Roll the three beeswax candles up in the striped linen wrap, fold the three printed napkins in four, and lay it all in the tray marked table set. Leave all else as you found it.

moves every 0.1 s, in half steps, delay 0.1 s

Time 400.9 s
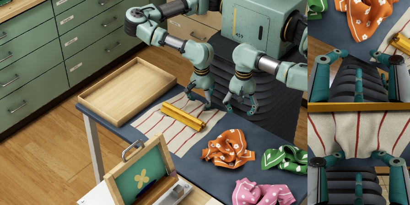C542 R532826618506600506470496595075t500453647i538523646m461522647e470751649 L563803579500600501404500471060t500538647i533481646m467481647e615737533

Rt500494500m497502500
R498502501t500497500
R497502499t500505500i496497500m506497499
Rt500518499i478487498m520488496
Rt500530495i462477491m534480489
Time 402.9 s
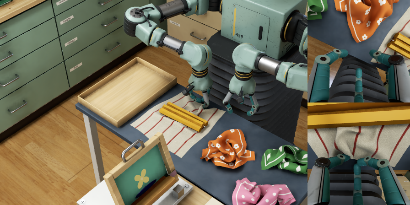C542 R530826616506600506470496595021t500467646i511503639m490503639e469751650 L563803579500600501404500471060t500538647i533481646m467481647e615737533

Rt500497500
Rt500482503i489497498m511494498
Rt500487503i473485489m529484488
R501502502t500505499i460477476m542476475
Rt500520494i462478474m538478474
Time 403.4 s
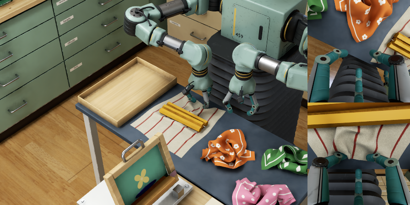C542 R530826616506600506470496595033t500457648i513508641m487507641e469751650 L562803579500600501404500471060t500538647i533481646m467481647e615737533

Rt500505499i526515510m474516510
Ri529520512m470520513
Ri527521510
Rt500491502i514510503m486510503
Ri507506501
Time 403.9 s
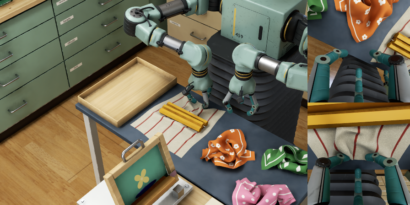C542 R530826616506600506470496595048t500467646i527514645m471514646e470751650 L562803579500600501404500471060t500538647i533481646m467481647e615737533

Rt500495500i505505501
Ri505505501
Rt500496500
Ri505504502
Ri506504502
